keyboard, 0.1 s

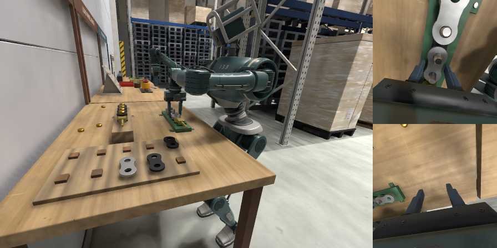R -213 144 1231, 0 100 -1, -28 1 96, 55. L -54 259 897, 0 100 1, 94 0 33, 48. Base. Camera 307, 1 33 94, 100 -4 0

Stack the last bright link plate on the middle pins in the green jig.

L> r14 s1
